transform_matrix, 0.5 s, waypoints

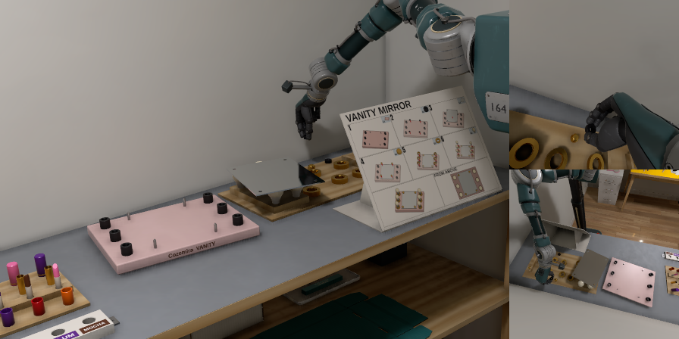R -49 -790 121, 0 0 -100, -29 -96 0, 14, tips 15 29 126, 23 57 126, 6 59 126, -10 42 59, -21 41 53. Base. Camera 1158 714 677, -53 -79 -32, -81 58 -7
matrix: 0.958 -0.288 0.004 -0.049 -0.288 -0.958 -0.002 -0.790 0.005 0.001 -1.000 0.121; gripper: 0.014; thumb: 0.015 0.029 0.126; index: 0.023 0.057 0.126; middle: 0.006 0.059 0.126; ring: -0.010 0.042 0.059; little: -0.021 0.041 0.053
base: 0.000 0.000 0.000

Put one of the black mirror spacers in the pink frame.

matrix: 0.997 -0.081 0.005 0.145 -0.081 -0.997 -0.002 -0.774 0.005 0.002 -1.000 0.121; gripper: 0.000; thumb: 0.016 0.040 0.123; index: 0.023 0.053 0.124; middle: 0.007 0.054 0.124; ring: -0.010 0.041 0.058
